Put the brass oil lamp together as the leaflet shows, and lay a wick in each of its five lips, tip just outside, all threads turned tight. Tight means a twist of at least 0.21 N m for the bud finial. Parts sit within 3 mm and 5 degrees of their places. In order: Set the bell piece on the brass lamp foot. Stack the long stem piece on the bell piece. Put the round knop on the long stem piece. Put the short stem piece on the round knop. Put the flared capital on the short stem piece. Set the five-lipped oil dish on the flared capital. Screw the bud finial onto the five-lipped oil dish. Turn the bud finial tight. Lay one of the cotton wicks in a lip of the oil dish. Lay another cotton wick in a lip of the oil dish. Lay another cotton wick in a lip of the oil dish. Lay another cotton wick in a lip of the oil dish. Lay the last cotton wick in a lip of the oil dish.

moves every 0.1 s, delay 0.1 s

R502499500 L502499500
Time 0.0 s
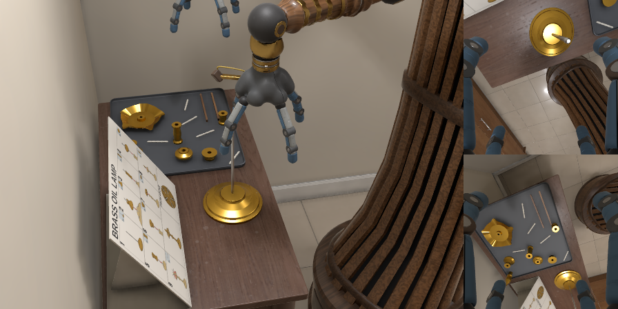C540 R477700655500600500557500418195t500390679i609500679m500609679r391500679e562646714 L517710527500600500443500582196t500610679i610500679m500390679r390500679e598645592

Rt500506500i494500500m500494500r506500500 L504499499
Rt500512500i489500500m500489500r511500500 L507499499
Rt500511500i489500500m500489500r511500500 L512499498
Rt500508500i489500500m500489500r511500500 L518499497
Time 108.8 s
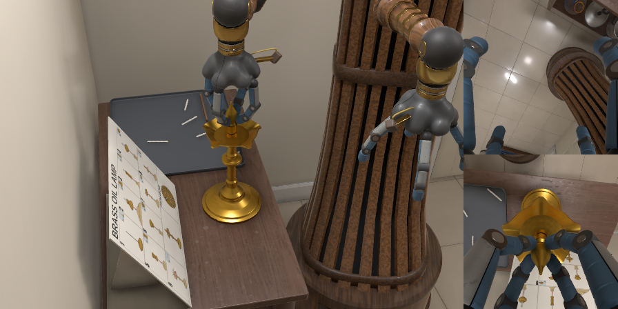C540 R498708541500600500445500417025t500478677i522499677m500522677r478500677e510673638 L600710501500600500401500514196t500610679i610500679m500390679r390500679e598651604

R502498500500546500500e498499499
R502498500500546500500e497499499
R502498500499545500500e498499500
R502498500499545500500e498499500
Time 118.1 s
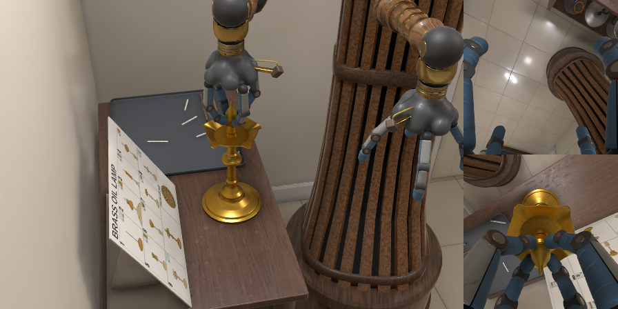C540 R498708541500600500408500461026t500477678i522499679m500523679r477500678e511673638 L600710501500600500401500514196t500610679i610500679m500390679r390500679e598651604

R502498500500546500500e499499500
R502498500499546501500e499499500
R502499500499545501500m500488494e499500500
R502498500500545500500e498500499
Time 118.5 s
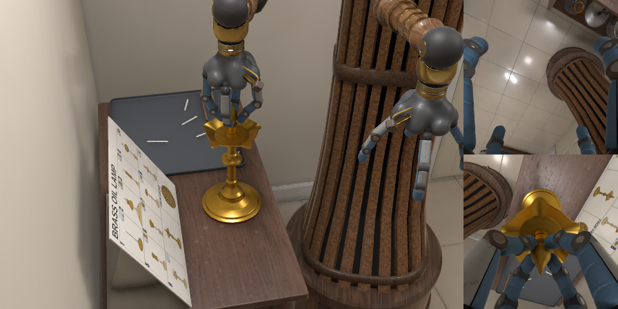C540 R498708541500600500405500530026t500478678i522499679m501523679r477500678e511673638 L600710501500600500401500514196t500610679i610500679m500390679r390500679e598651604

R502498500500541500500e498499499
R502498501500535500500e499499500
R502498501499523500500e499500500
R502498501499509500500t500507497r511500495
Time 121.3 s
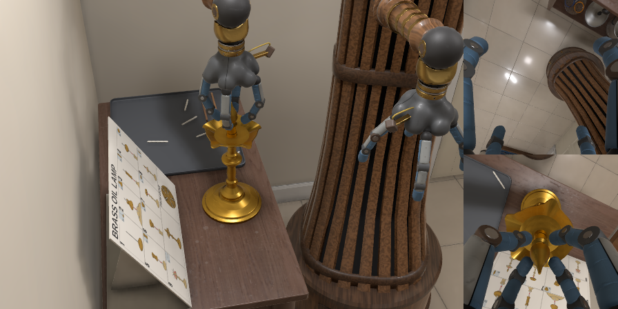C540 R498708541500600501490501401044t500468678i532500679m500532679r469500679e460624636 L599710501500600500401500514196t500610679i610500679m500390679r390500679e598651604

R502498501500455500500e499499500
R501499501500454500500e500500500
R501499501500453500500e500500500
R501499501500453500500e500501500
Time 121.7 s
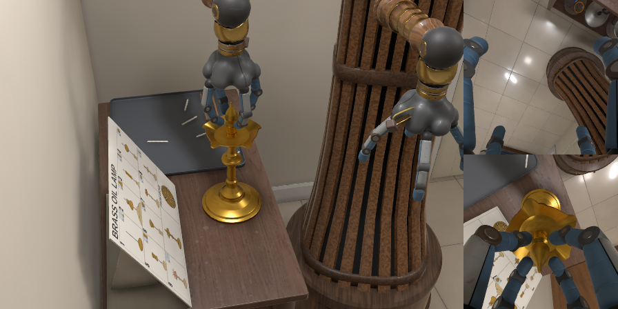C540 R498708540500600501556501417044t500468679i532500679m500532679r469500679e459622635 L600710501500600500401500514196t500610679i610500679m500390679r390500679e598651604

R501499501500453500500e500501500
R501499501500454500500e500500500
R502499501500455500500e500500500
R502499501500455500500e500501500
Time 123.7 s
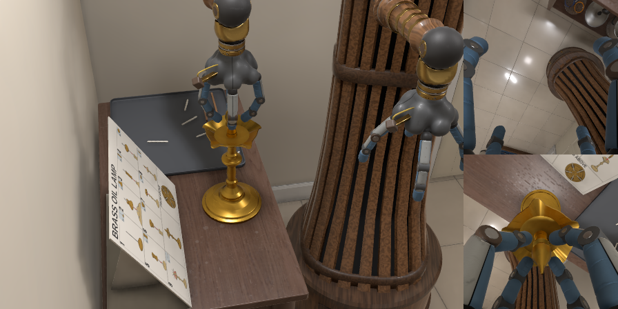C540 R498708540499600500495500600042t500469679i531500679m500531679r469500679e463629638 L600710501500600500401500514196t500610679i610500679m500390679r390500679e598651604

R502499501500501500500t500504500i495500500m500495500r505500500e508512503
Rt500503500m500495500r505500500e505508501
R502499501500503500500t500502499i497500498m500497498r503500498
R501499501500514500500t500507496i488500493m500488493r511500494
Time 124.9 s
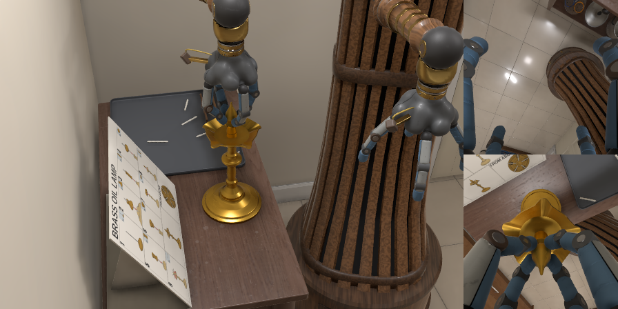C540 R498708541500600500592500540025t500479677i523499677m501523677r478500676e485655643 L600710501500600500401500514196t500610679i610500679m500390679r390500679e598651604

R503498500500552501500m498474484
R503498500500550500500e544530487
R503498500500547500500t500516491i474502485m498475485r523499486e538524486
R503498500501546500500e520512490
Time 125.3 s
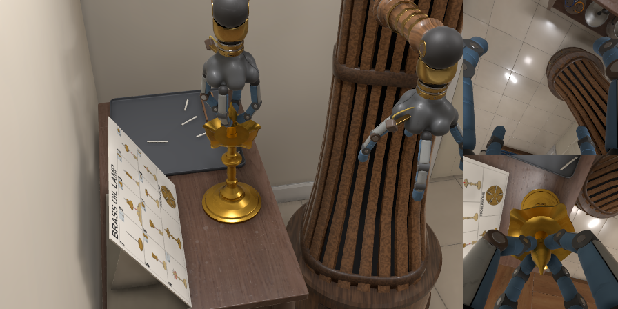C540 R498708541500600500593500463025t500478677i522499677m501523677r478500676e504670640 L600710501500600500401500514196t500610679i610500679m500390679r390500679e598651604

R503498500500545500500i475503485e505503495
R502498500500545501500r523500486e499500498
R502498500500547501500m499476486e498500498
R502498499500548500500e499500498
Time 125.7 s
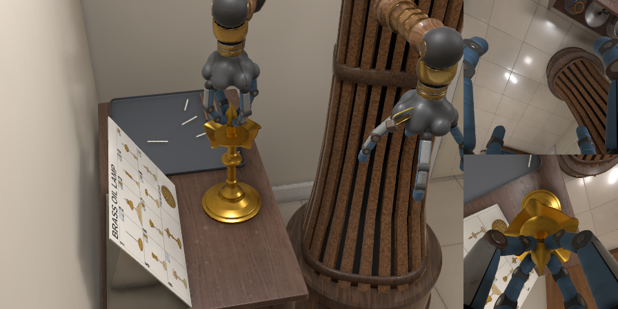C540 R498708541500600501547501411025t500478677i522499677m500523677r478500677e510673638 L600710501500600500401500514196t500610679i610500679m500390679r390500679e598651604

R502498499499547500500e499500498
R502498499499547500500i476503486m499477486r522500487e499500499
R502498499499548500500e500500499
R502498499500548500500e500500499
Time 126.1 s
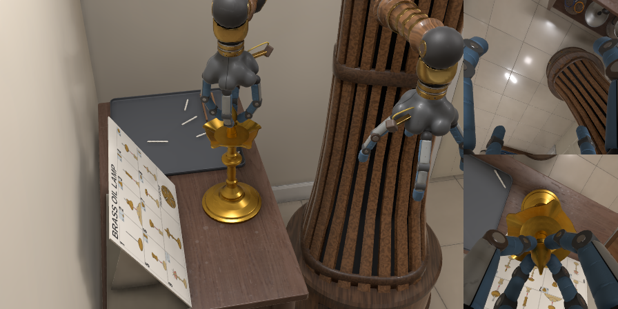C540 R498708541500600501475501403025t500478677i522499677m500523677r478500677e510673638 L600710501500600500401500514196t500610679i610500679m500390679r390500679e598651604

R502498499500547500500e500500499
R502498500499547500500e500500499
R502498500499548501500e500500500
R502498500500548501500e499500499
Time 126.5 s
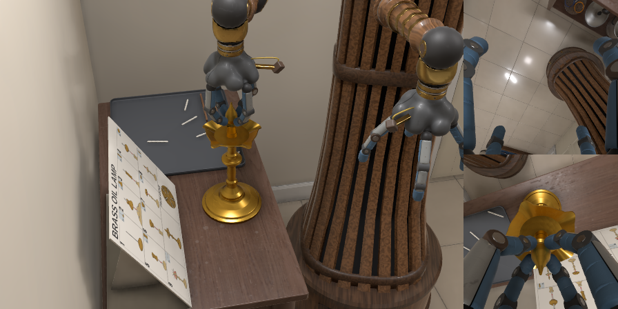C540 R498708541501600501422501437025t500478677i522499677m500523677r478500677e511673638 L600710501500600500401500514196t500610679i610500679m500390679r390500679e598651604

R502498500500548500500e499500499
R501498500499548500500e500500499
R501498500499547501500e500500500
R502498500500546501500e499500499
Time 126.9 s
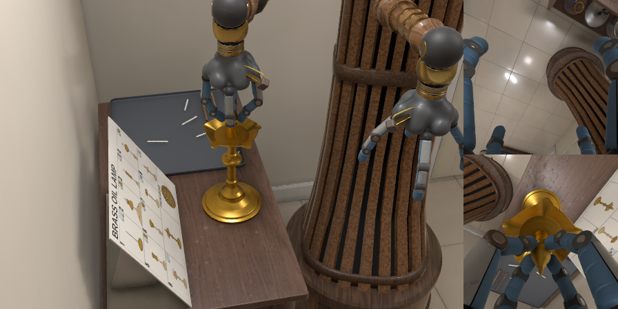C540 R498708541501600500401501515025t500479677i522500677m500523677r478500677e511674638 L600710501500600500401500514196t500610679i610500679m500390679r390500679e598651604

R502498500500545500500e499500499
R501498500500540500500t500515491i477501486e499499499
R501498501500533501500e498499500
R502498501499520501500e498500500
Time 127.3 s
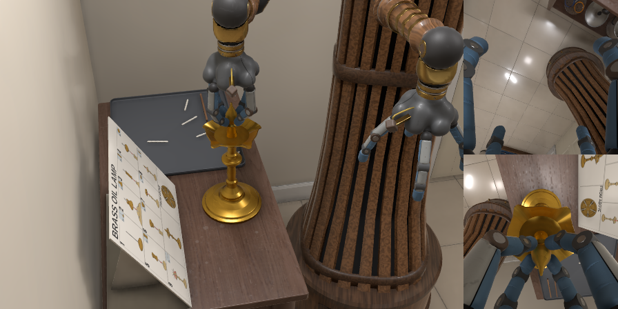C540 R498708540501600500432500574025t500479677i522500677m500523677r478500677e512674637 L600710501500600500401500514196t500610679i610500679m500390679r390500679e598651604

R502498501499507500500
hold
hold
Rt500512493i481501489m500480489r518499490e493496500
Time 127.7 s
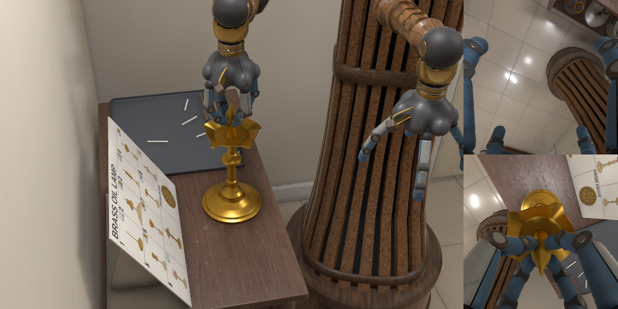C540 R498708540500600499447501585025t500479677i522500677m500523677r478500677e512674638 L600710501500600500401500514196t500610679i610500679m500390679r390500679e598651604

Rt500505498i493500497m500492497r507500497e488493501
R502498501500499500500t500499500i501500500m500501500r499500500e488493501
Rt500499500i501500500r499500500e489494501
R501499501500499500500t500498499i501500499m500501499r498500499
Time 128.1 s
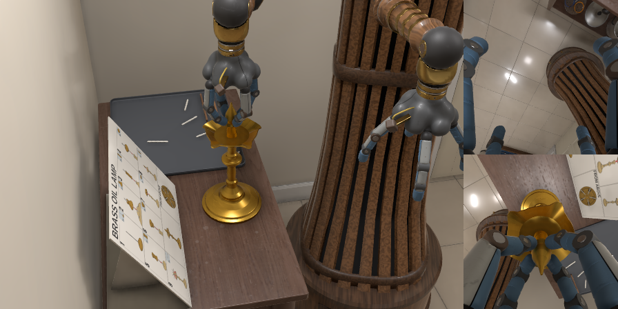C540 R498708541500600500446500584026t500478677i523500678m500524678r477500677e508672639 L600710501500600500401500514196t500610679i610500679m500390679r390500679e598651604

R501499501500497500500t500498499i501500499m500502499
R501499501500486500500t500495500i505500500m500504500r495500500
R501499501500473500500t500494502i506500501m500506501r494500502e473483506
R501499501500460500500t500495502m500504501
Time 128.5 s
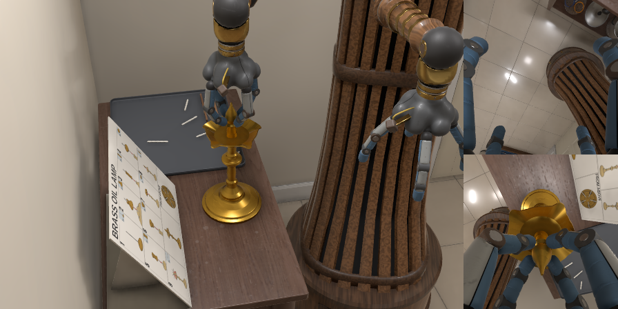C540 R498708540500600500442500581032t500476677i525500677m500527678r475500676e504670640 L600710501500600500401500514196t500610679i610500679m500390679r390500679e598651604

R501499501500450500500t500496501i503500501e457468506
R501499501500447499500
R501499501500448499500r499500500e459463502
R501499501500452500500
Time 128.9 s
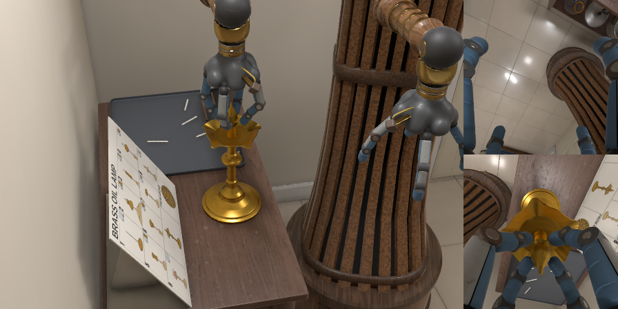C540 R498708540499600500404499530042t500469678i531500678m500531678r469500678e487657642 L600710501500600500401500514196t500610679i610500679m500390679r390500679e598651604

R502498501500456500500e476475499
R502498501500456499500i501500500
R501499501500452499500
R500499501500449499500e471463494
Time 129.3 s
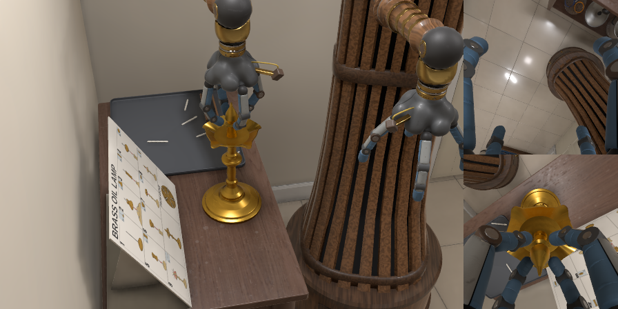C540 R498708540499600501413500450043t500468678i531500679m500531678r469500678e474644641 L600710501500600500401500514196t500610679i610500679m500390679r390500679e598651604

R501499501500447499500
R501498501500448500500e475463489
R501498501500451500500
R502498501500453499500e488479494
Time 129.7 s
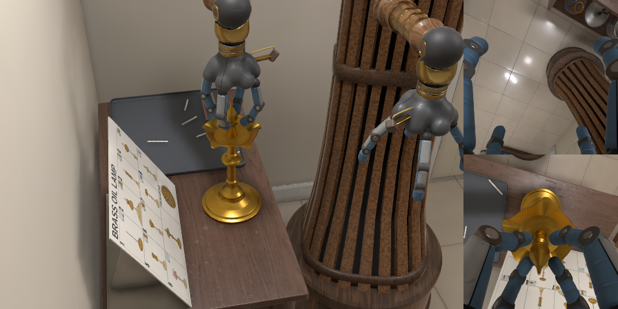C540 R498708540499600500475500403043t500468678i532500679m500531678r469500678e462627637 L600710501500600500401500514196t500610679i610500679m500390679r390500679e598651604

R502499501500454499500e496493499
R501499501500454500500e500500501
R501499501500454500500e501502501
R501499501500454500500e500500501
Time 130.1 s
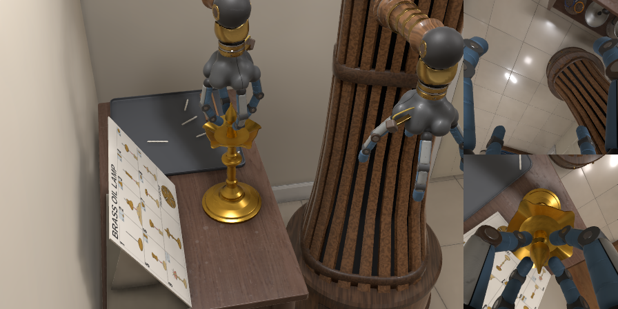C540 R498708540500600500545500411043t500468678i532500679m500531678r469500678e459622635 L600710501500600500401500514196t500610679i610500679m500390679r390500679e598651604

R501499501500454500500e500500501
R501499501500454500500e500500501
R502499501500454500500e500501500
R502499501500454500500e500501500
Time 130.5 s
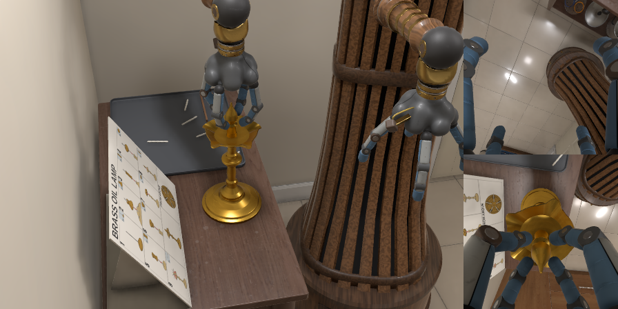C540 R498708540500600500592500462043t500468678i532500679m500531678r469500678e459622636 L600710501500600500401500514196t500610679i610500679m500390679r390500679e598651604

R501499501500454500500e500500500
R501499501500454500500e500500500
R501499501500453500500e500500500
R501499501499453500500e501501499
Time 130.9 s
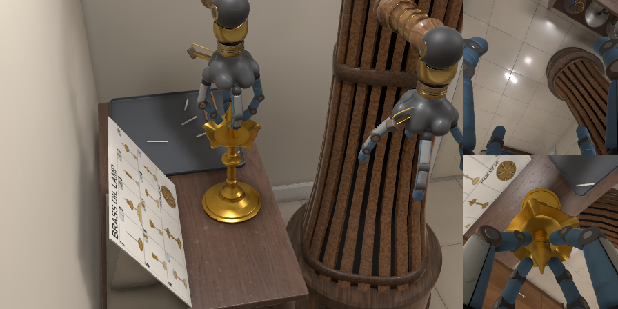C540 R498708540500600500597500523043t500468678i532500679m500531678r469500678e459622636 L600710501500600500401500514196t500610679i610500679m500390679r390500679e598651604

R502499501499454500500e500500500
R502499501500457500500e502505501
R501498501500462500500e509516505
R501499501500471500500e512520507
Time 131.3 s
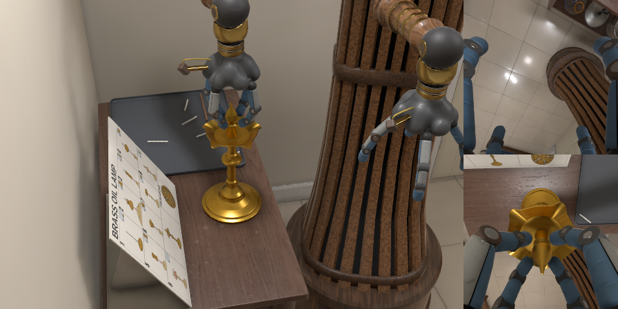C540 R498708540501600500552499585043t500468678i532500679m500531678r469500678e459622636 L600710501500600500401500514196t500610679i610500679m500390679r390500679e598651604

R502499502500486501500
hold
R501499501500500500500
hold
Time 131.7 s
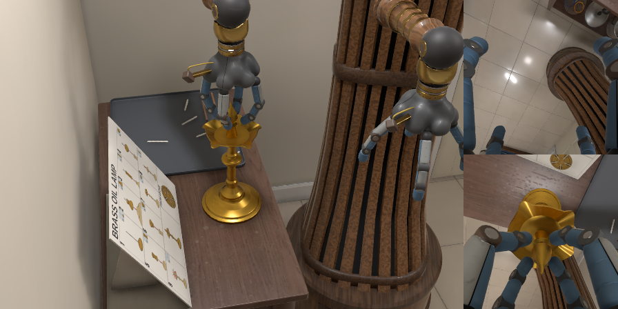C540 R498708541500600500528500596043t500468678i532500679m500531678r469500678e462627638 L600710501500600500401500514196t500610679i610500679m500390679r390500679e598651604

hold
Rt500504500i496500500m500497500r503500500e504508502
Rt500509500i491500500m500491500r509500500e508513504
Rt500502499i496500498m500496498r504500498e508513504
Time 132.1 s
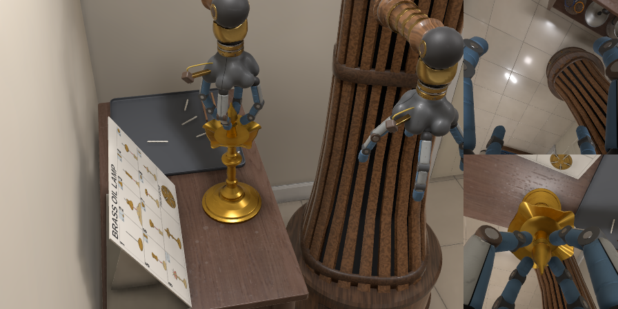C540 R498708541501600500528499596042t500469678i531500679m500531678r469500678e463628638 L600710501500600500401500514196t500610679i610500679m500390679r390500679e598651604

R501499501500501501500t500510495i484500492m500484492r516500492
Rt500503501i497500501m500497501r503500501
R502499500500503500500t500501502i505500502m500504502r495500502e499498499
R502499500500514500500t500501499i494500497m500493497r506500497e503505502
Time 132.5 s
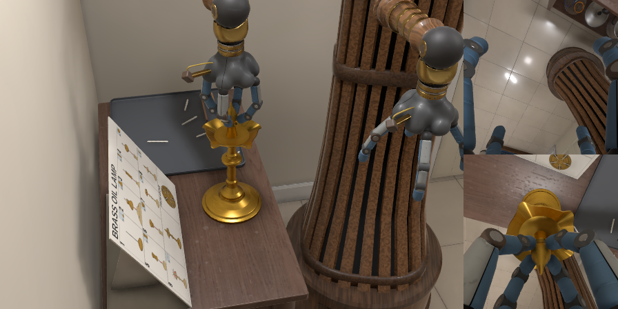C540 R498708541500600500529500596027t500477676i523500676m500524676r477500676e465632639 L600710501500600500401500514196t500610679i610500679m500390679r390500679e598651604

R502501501500528500500t500512492i479500487m500478487r520500488
R501500501500541500500t500517488i472500482m500471481r528500482
R501499501499550501500t500519488i470501481m499470480r528500482
R502498501500554501500
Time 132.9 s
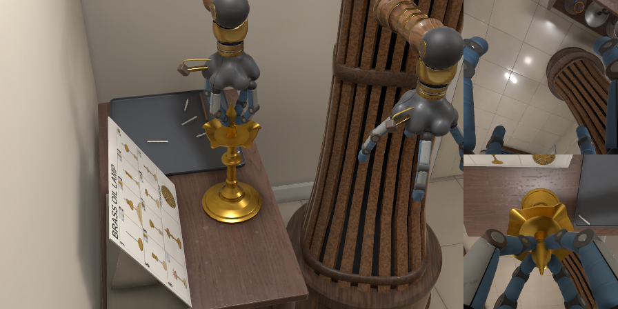C540 R498708541501600500556499583026t500478677i523499676m501523677r478500676e470639641 L600710501500600500401500514196t500610679i610500679m500390679r390500679e598651604

R502498501500555500500e538541501
R502498500500555500500t500518489i471502481
R502498500500553501500
R502498501500545501500e517514496
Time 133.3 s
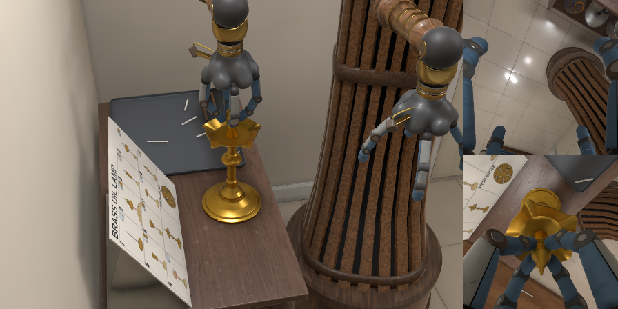C540 R498709541501600499599499515025t500479676i523499676m501523676r479500676e486656643 L600710501500600500401500514196t500610679i610500679m500390679r390500679e598651604

R502498500500537501500e493494498
R502498500500532500500e481485499
R502498500500529500500e479482499
R502498500500529500500e479481499
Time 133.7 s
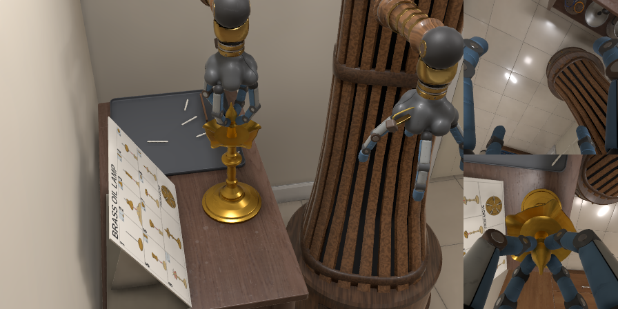C540 R498709541500600500587500451025t500478676i523499676m501522676r479500675e488657643 L600710501500600500401500514196t500610679i610500679m500390679r390500679e598651604

R502498500500528500500e488489499
R502498500500521500500
R502498500499513500500e502502500
R502498500499510500500e496497500
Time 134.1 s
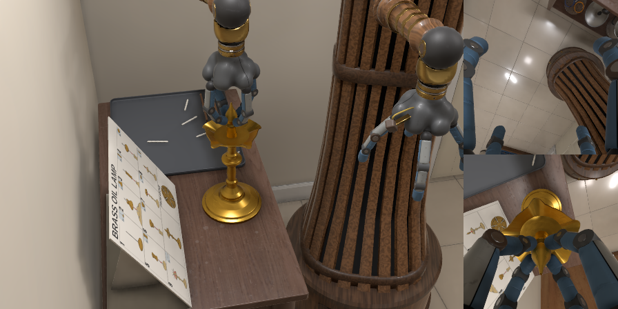C540 R498709541499600500560501420025t500478676i523499676m500522676r479500676e483653642 L599710501500600500401500514196t500610679i610500679m500390679r390500679e598651604

R502498500500509500500e493494499
R502498500500509499500e496496498
R502498500500511500500
R502498500500518500500e502503499
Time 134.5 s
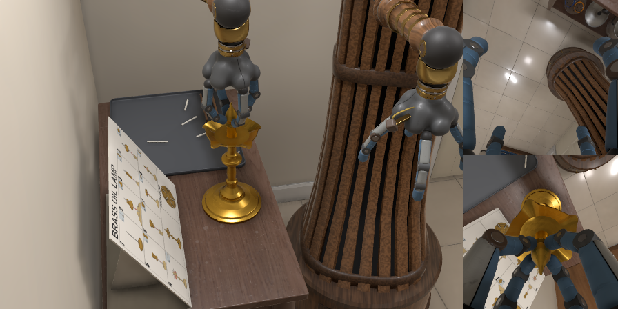C540 R498709541500600500544500410024t500478676i523499676m500522676r479500676e482652642 L599710501500600500401500514196t500610679i610500679m500390679r390500679e598651604

R502498500499524500500e499499500
R502498500499520500500e497497500
R502498500500513500500e495495499
R502498500500510500500e495495498
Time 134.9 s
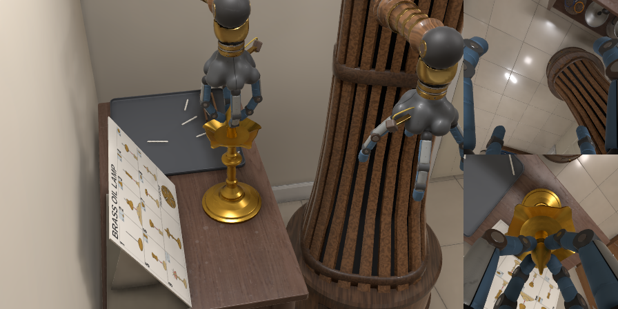C540 R498709541500600500516500401025t500478676i523499676m500522676r479500676e482652643 L600710501500600500401500514196t500610679i610500679m500390679r390500679e598651604

R502498500500510500500
R502498500499510500500
R502498500499511500500e503503500
R502498500500517500500e496496498
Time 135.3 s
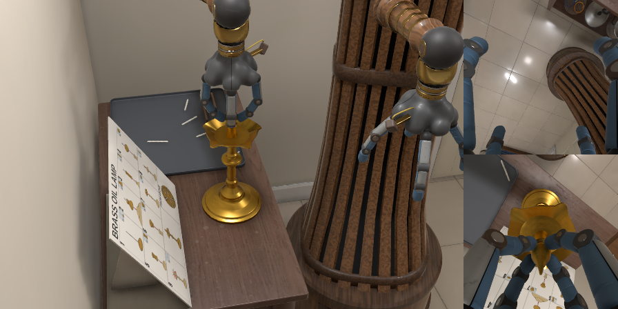C540 R498709541500600500500500400024t500478676i523499676m500522676r479500676e482652643 L600710501500600500401500514196t500610679i610500679m500390679r390500679e598651604

R502498500500524500500e500500498
R502498500500520500500e501502499
R502498500499513500500e497498499
R502498500499510500500e495495499
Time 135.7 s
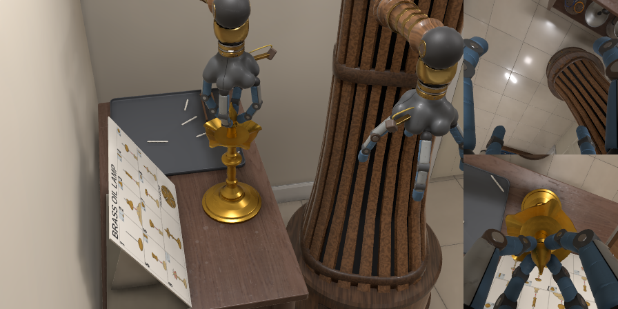C540 R498709541500600501473500404024t500478676i522499676m500522676r478500676e482652642 L600710501500600500401500514196t500610679i610500679m500390679r390500679e598651604

R502498500500510500500
R502498499500510500500t500517489i471503481r528499482
R502498499499511500500e504504499
R502498500499518500500e497497500
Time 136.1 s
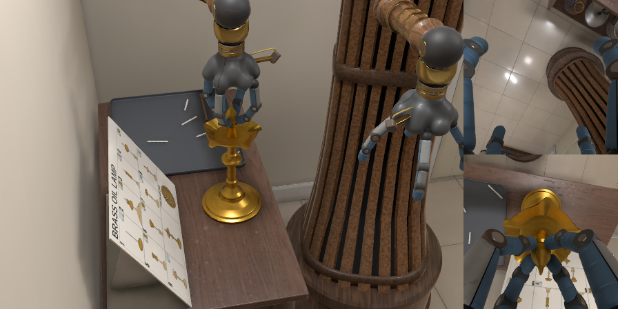C540 R498709541500600501458501409025t500478676i522499676m500522676r478500676e482652642 L600710501500600500401500514196t500610679i610500679m500390679r390500679e598651604

R502498500500524500500e500500499
R502498500500520500500e502502499
R502498500499514500500e497497499
R502498500499511500500e494494499
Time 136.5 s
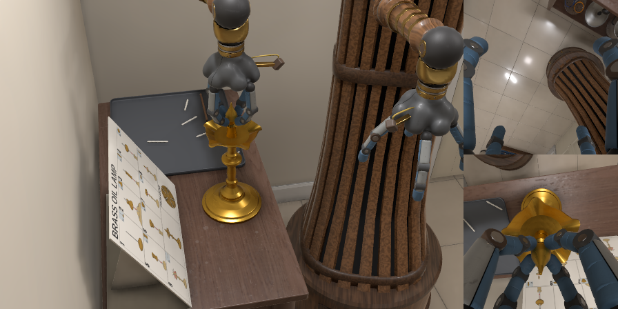C540 R498709541500600501434500425025t500478676i522498676m500522676r478499676e483652642 L600710501500600500401500514196t500610679i610500679m500390679r390500679e598651604

R502498500500510500500
R501499501500499500500
Ri471504481m498472482
hold
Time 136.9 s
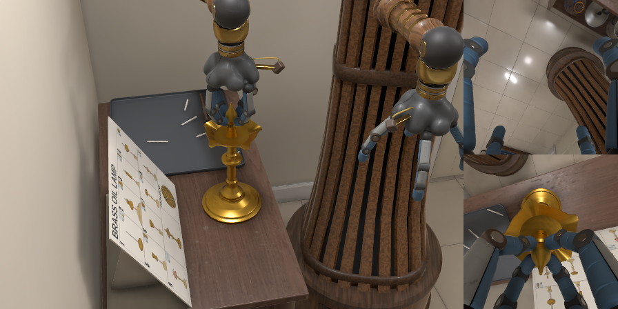C540 R498709541500600501424500435025t500478676i522498676m501522676r479500676e481651642 L600710501500600500401500514196t500610679i610500679m500390679r390500679e598651604

hold
hold
hold
R501499501500502500500
R501499501500512500500
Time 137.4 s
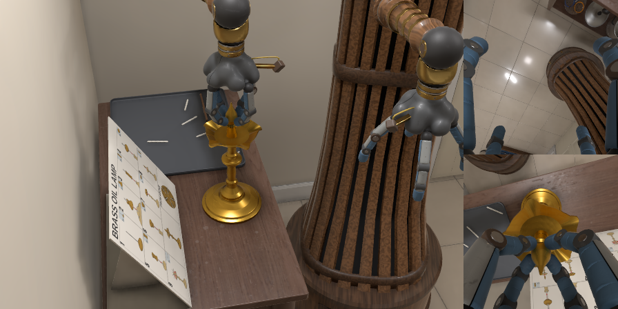C540 R498709541500600501427500432025t500478676i522499676m500522676r479499676e481651642 L600710501500600500401500514196t500610679i610500679m500390679r390500679e598651604

R501499501500523500500e504504499
R502499501500527501500e501501499
R502499500500528501500e497498499
R501499500499528500500e500501499
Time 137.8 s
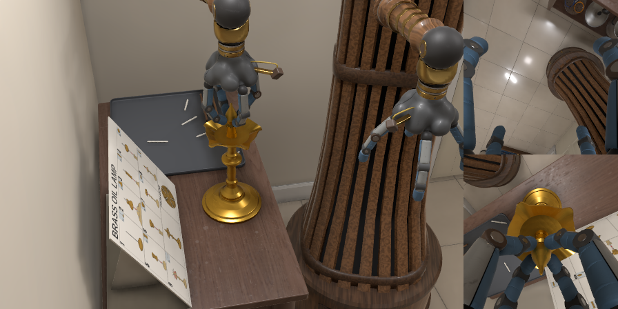C540 R498709541500600501409500460025t500478676i523498676m501522676r479501675e483652642 L600710501500600500401500514196t500610679i610500679m500390679r390500679e598651604

R501499500499528500500e498499500
R501499500500529500500i470506481m496472482r528497482e501501499
R501499500500529500500e499498499
R501499500500529500500e500500500
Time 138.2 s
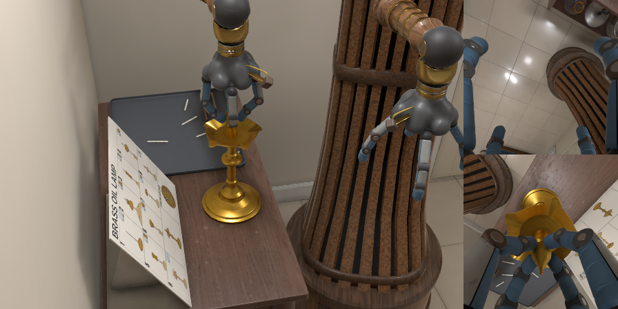C540 R498709541500600501400500496025t500478676i523497676m503522676r479501675e482652642 L600710501500600500401500514196t500610679i610500679m500390679r390500679e598651604

R501499500500527500500t501517490i470509481m493472482r527494482e497498499
R501499501500521500500m491472481r528491481e498499500
R500499501500514501500t501516490i472514481m488471481r528489481
R500499501500511501500t501516490i472515481r527487481
